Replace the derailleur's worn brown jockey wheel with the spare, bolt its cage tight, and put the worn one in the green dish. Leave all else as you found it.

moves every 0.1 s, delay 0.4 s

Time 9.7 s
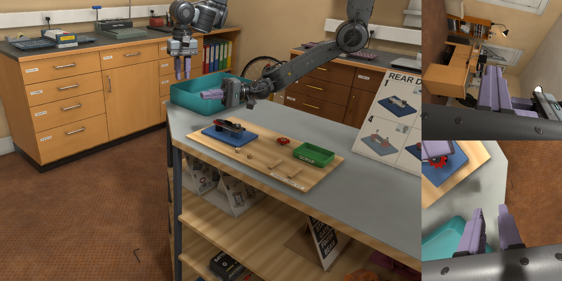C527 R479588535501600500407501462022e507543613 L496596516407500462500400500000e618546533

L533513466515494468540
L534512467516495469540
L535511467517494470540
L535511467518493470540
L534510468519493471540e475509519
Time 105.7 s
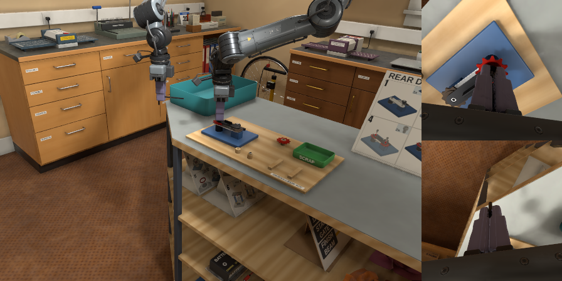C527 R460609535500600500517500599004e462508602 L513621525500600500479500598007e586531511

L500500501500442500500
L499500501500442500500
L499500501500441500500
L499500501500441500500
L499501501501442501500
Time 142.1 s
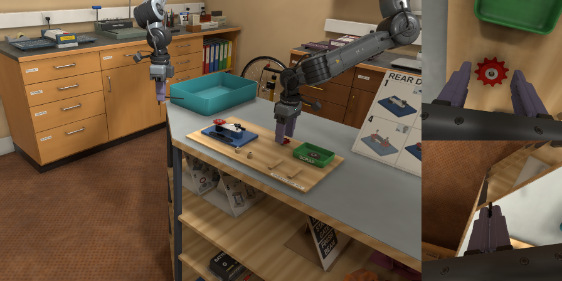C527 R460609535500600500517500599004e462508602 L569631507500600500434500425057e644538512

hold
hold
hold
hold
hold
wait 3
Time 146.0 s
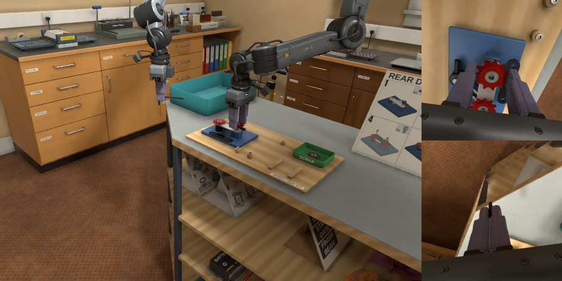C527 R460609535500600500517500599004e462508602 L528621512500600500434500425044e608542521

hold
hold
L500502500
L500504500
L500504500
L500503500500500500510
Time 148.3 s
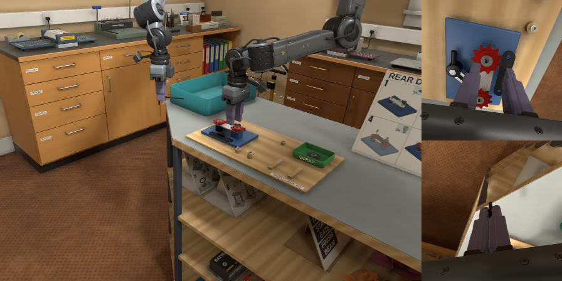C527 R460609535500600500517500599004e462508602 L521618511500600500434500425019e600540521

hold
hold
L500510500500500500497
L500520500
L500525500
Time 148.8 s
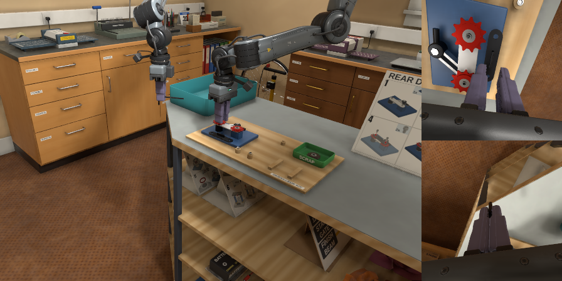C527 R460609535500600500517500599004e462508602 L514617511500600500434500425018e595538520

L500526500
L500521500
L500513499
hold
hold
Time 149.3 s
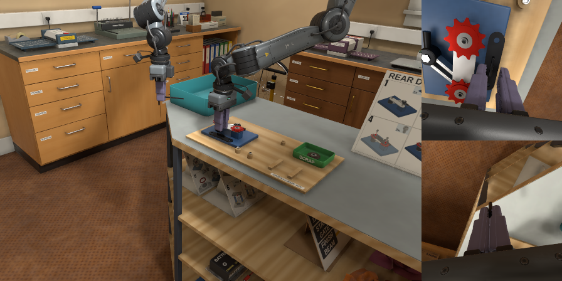C527 R460609535500600500517500599004e462508602 L514626511500600500434501425015e593537518

L500500500
L500501500500500500485
hold
hold
hold
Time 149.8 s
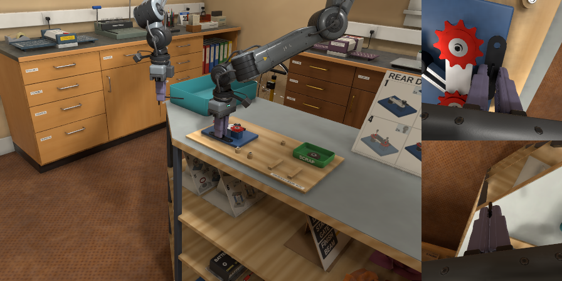C527 R460609535500600500517500599004e462508602 L514631511500600500434500425015e591536517

hold
hold
hold
hold
L500486501
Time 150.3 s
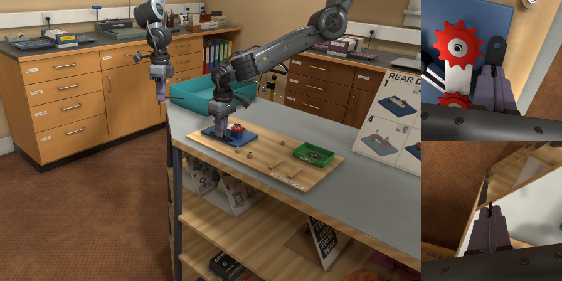C527 R460609535500600500517500599004e462508602 L514631511500600500434500425003e591536517

L501471501
L502469501
L503475503
L502486503
L501496501
hold
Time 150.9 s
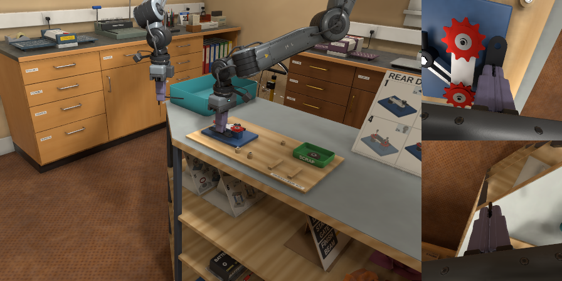C527 R460609535500600500517500599004e462508602 L514623511499600500434500425003e595538519

hold
L507500508
L513501515
L514506516
L510509511
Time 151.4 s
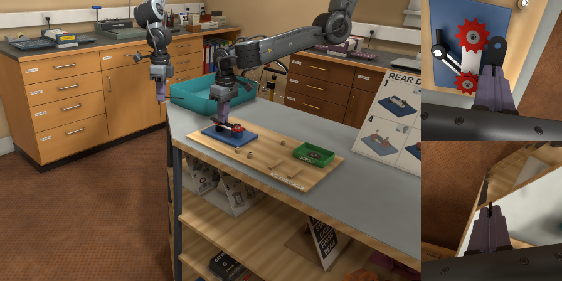C527 R460609535500600500517500599004e462508602 L515618512500600500434500425003e596539520

L505507505
L501504501
L500503500
L500502500
hold
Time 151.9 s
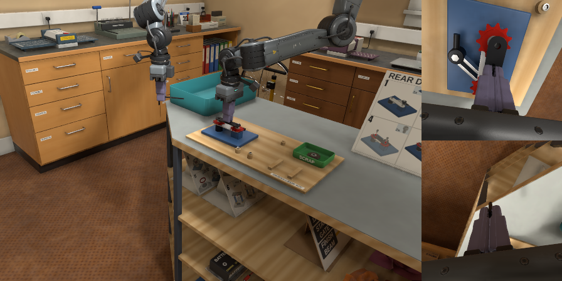C527 R460609535500600500517500599004e462508602 L520620518500600500434500425003e602541523

hold
L500501501
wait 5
L501501502
hold
L500501501
hold
L500500501500500500500
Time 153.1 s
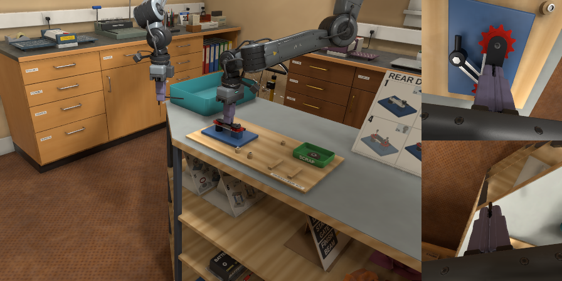C527 R460609535500600500517500599004e462508602 L521621518500600500434500425003e602541523

hold
hold
L500500500
L500501500500500500511
hold
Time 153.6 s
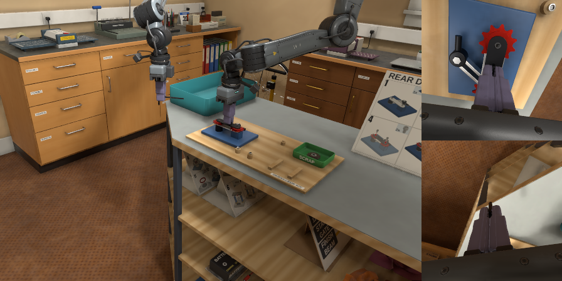C527 R460609535500600500517500599004e462508602 L521621519500600500434500425003e602541522

hold
hold
hold
hold
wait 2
L500494500
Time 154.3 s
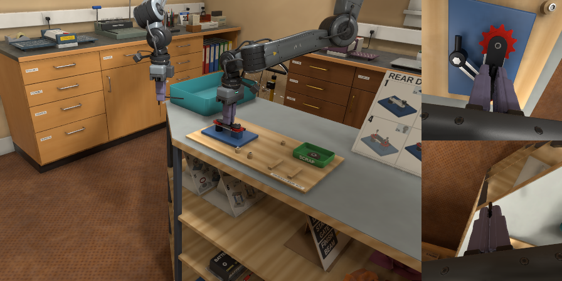C527 R460609535500600500517500599004e462508602 L521622519500600500434500425014e602541522

L500488498500499500503
L502488492500492500500
L504490485500483500500
L508494473500472500500
L510498462500464500500
L512500457500460499500
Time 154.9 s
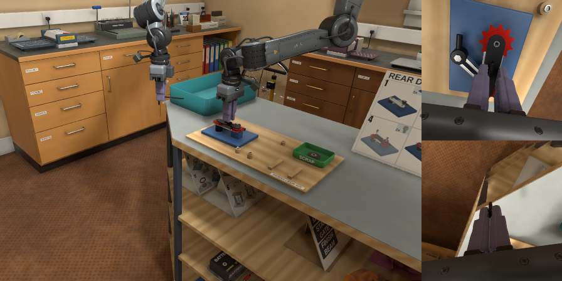C527 R460609535500600500517500599004e462508602 L521618517500600500438500422014e603542524

L511502458500459500500
L509509466500460500500
L508515475500463500500
L503517487499472500500
L501517496499481500500
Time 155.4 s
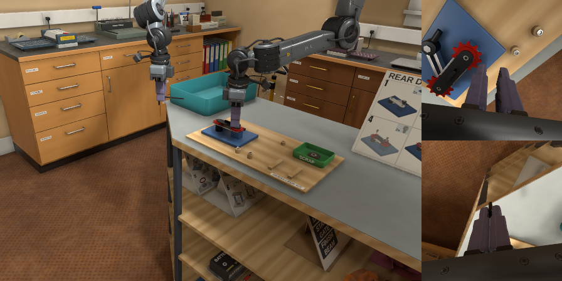C527 R460609535500600500517500599004e462508602 L525616500500600500492500400017e606543526

L500510500499490500500
L500503500
hold
hold
L499511501
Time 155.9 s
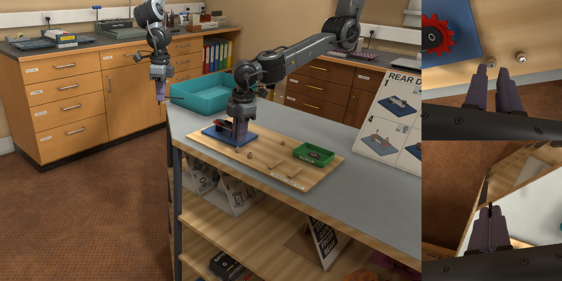C527 R460609535500600500517500599004e462508602 L528624491500600500546500411017e606543525

L499521501
L500518500
L501510500
L500504500
hold
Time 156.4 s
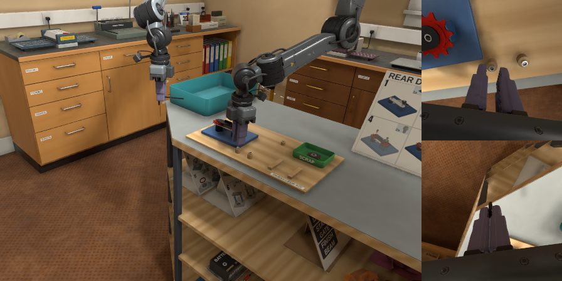C527 R460609535500600500517500599004e462508602 L528628491500600500546500411017e605542524

hold
L500500500500500500483
hold
hold
hold
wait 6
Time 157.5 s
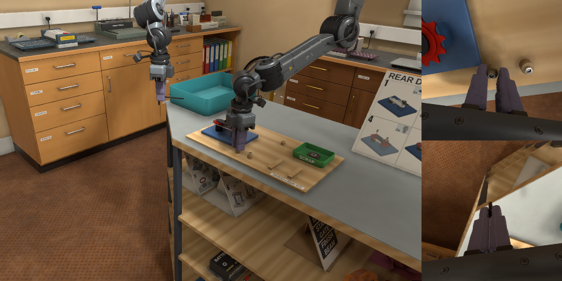C527 R460609535500600500517500599004e462508602 L528632491500600500546500411017e604542522

hold
hold
L500495500
L500488500501499500500
L500478500500496500500
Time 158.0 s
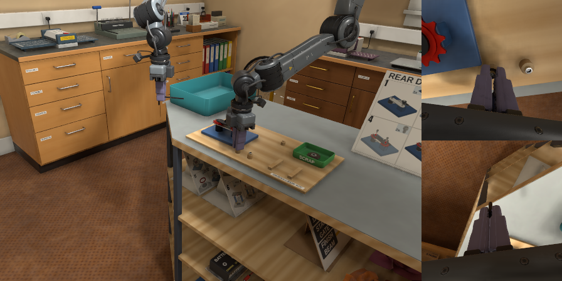C527 R460609535500600500517500599004e462508602 L528632491500600500546500411008e604542522

L499470503500490500500
L494468515500478500500
L487470529500466500500
L481481543500459500500
L478494550500456499500
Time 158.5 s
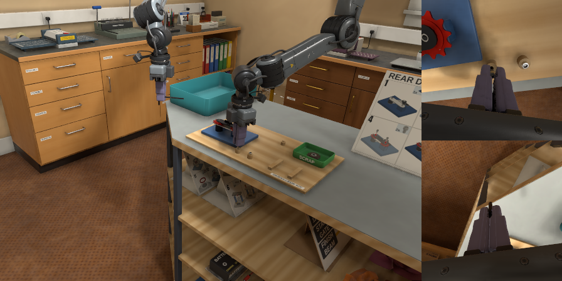C527 R460609535500600500517500599004e462508602 L528624491500600500550500413008e606543526

L477500552500456500500
L478501549500459500500
L485504536500468500500
L491505521500478500500
L496504508500489501500
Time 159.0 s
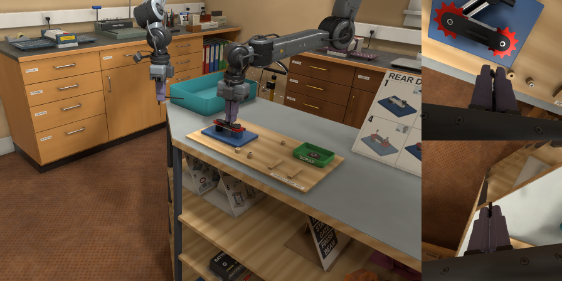C527 R460609535500600500517500599004e462508602 L520614508500600500591500459008e605544536

L498501503500497501500
hold
hold
L500505500
L501510500
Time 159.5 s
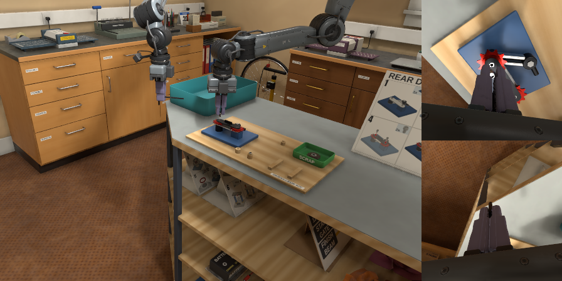C527 R460609535500600500517500599004e462508602 L513616525500600500599500510007e600543542

L500509500
L500505500
L499503500
L500503500
L500502500
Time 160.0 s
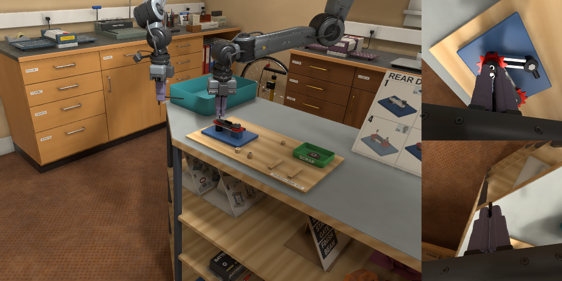C527 R460609535500600500517500599004e462508602 L513618525500600500599500510007e600543542

hold
hold
L500501500
L500502500500502499500
L500502500500516499500
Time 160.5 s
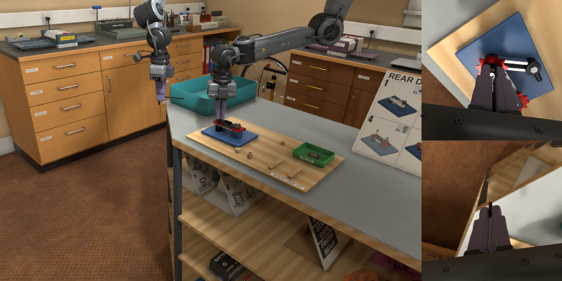C527 R460609535500600500517500599004e462508602 L513620525500600500599501510007e599543542

L500501500500532500500
L499501500500545500500
L499501500500555500500
L499501500500559500500e501499482
L499501500500559500500
L499501500500559500500
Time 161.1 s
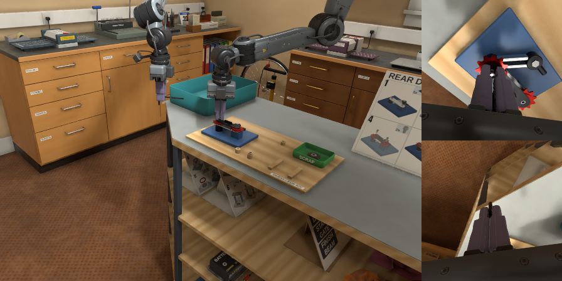C527 R460609535500600500517500599004e462508602 L513621525500600500597500477008e599543540

L499501500500559501500
L499501500500559501500
L499501500500559500500
L499501501500559500500
L499501501500558501500
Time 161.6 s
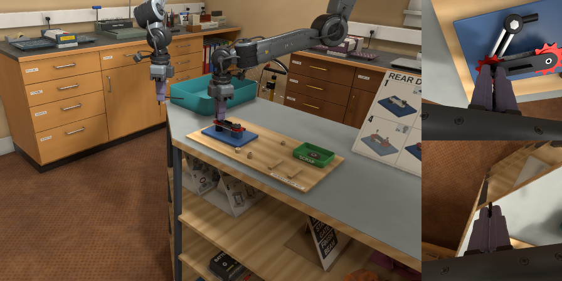C527 R460609535500600500517500599004e462508602 L513621525500600500533500406008e599542532

L499501501500559501500
L499501501500559500500
L499501501500559500500
L500501501500559501500
L500501501500559501500
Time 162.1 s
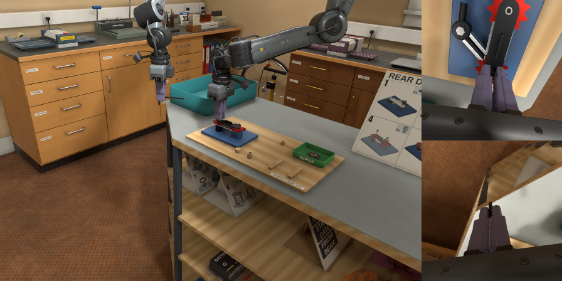C527 R460609535500600500517500599004e462508602 L513621525500600500430500429008e593538521

L500501501500559500500
L500501501500558500500
L500501501500558500500
L500501501500559500500
L500501500500558500500
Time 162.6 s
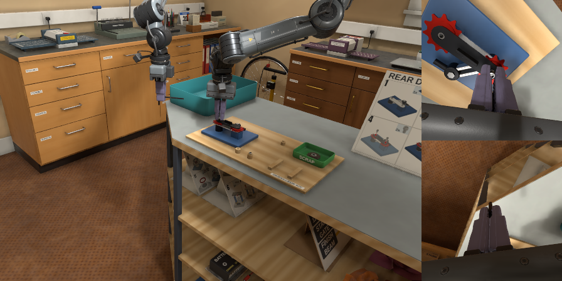C527 R460609535500600500517500599004e462508602 L513621525500600500410500543008e583528507

L500501500500558500500
L500501500500558500500
L500501500500558500500
L500501500500557500500
L500501500500550500500
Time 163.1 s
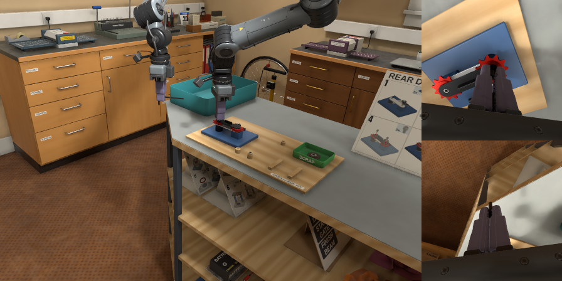C527 R460609535500600500517500599004e462508602 L513621525500600500489500599007e577521502

L500501500500540500510
L500501500500525500508
L500501500500512500500
hold
hold
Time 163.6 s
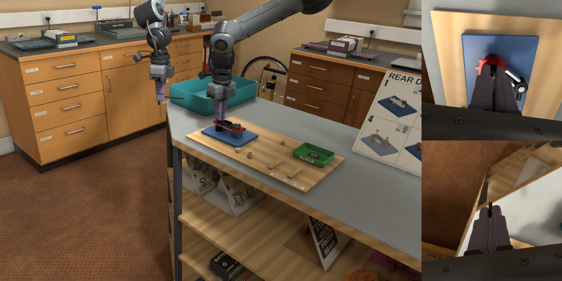C527 R460609535500600500517500599004e462508602 L513621525500600500582500558008e570512499

hold
L499500500500500500500
hold
hold
L500500500500481500500
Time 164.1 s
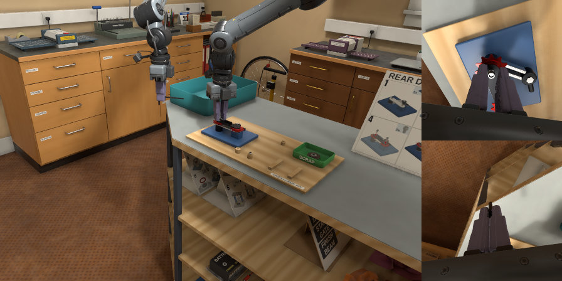C527 R460609535500600500517500599004e462508602 L513621525500600500593500536016e568510498

L500500500500462500500e511514502
L501500500500451500500
L500500500500445500500
L499500500500442500500
L500500500500442500500
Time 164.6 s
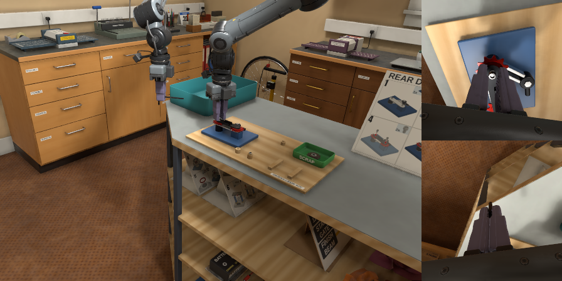C527 R460609535500600500517500599004e462508602 L513621525500600500580500561016e570512499

L501501500500442500500
L500501500500442500500
L500500500500442500500
L500500500500442500500
L500500500500442500500e514517516
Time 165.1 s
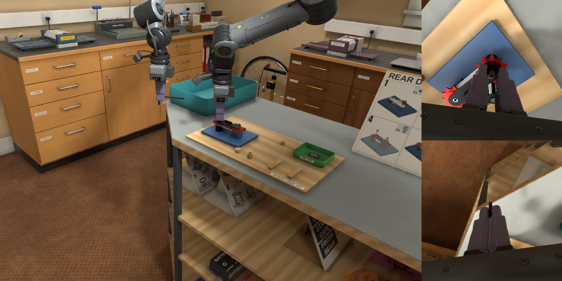C527 R460609535500600500517500599004e462508602 L513621525500600500494500600016e576519501

L500500500500442499500
L500501501500442499500
L499501500499442500500
L500500500499442500500
L500500500500442500500
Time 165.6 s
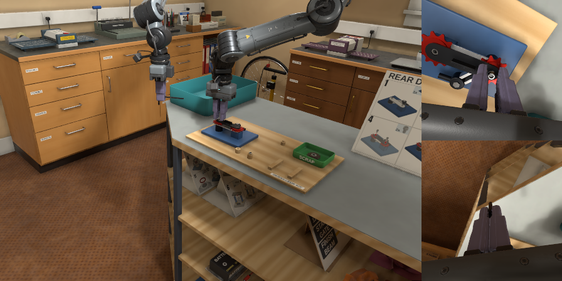C527 R460609535500600500517500599004e462508602 L513621525500600501407500538016e584528507

L500500500500442500500
L500500500499442500500
L500500501499442500500
L499500501500442500500
L500500500500442500500
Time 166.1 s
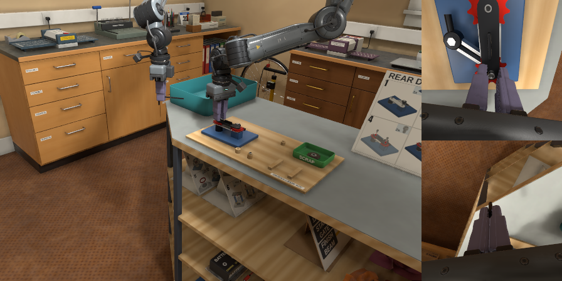C527 R460609535500600500517500599004e462508602 L513621525500600501426501433016e591536518

L500500500499442500500
L500500500499443500500
L499500500499443500500
L499500500499442500500
L499499500499442500500
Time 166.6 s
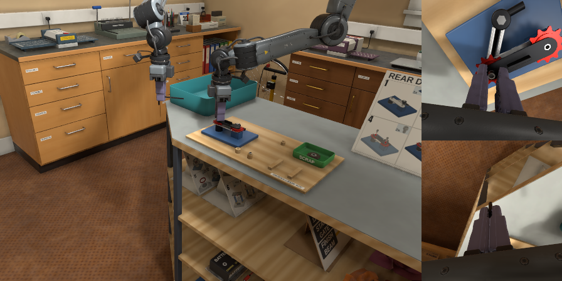C527 R460609535500600500517500599004e462508602 L513621525500600501529501404016e598541531

L500500500499443500500
L500500500499444500500
L501500500499449500500e499500506
L500500500500457500492e501501500
L500500499500472500500
